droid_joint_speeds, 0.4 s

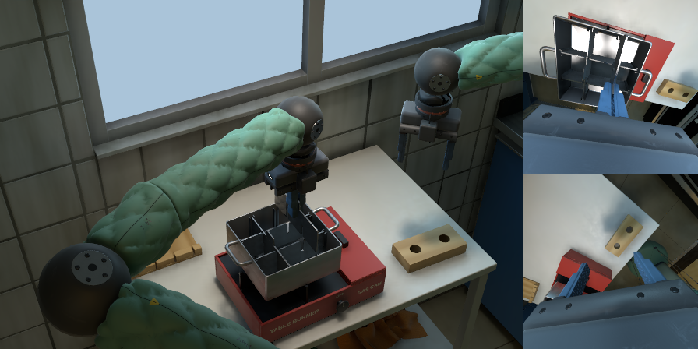R joints 132 30 -122 108 -57 73 -80, 705 -69 1062, 0 0 -100, -61 -79 0, 80. L joints 126 50 -114 115 111 -85 68, 676 226 1046, 0 0 -100, 14 -99 0, 2. Torso joints 538. Camera -254 630 1985, 72 -26 -64, -35 -94 -1

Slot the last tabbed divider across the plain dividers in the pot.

[0.00, 0.00, 0.00, 0.00, 0.00, 0.00, 0.00, 0.28, -0.03, 0.00, -0.01, 0.01, -0.03, 0.03, 0.01, 1.00, 0.000]
